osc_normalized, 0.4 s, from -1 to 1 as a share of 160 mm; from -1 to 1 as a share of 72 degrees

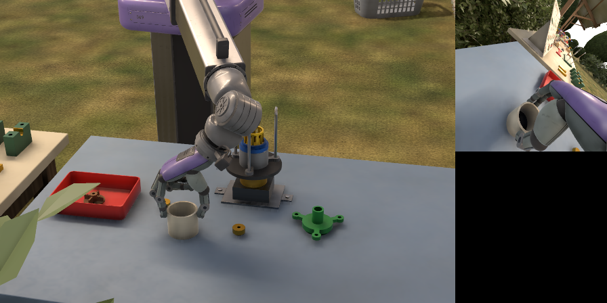R 729 313 849, 0 0 -100, 20 -98 0, 54, tips 15 10 122, 24 79 123, 6 80 123, -9 32 78, -18 32 70. Base. Camera 1735 777 1561, -83 -30 -47, -33 94 -2

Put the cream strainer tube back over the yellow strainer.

[0.000, 0.000, 0.000, 0.000, 0.000, 0.000, 0.19, 0.002, 0.082, -0.010, -0.005, -0.020, 0.000, 0.000, -0.024, -0.004, 0.000, -0.005, -0.022, 0.006, -0.007, -0.031, 0.000, 0.000, 0.000]
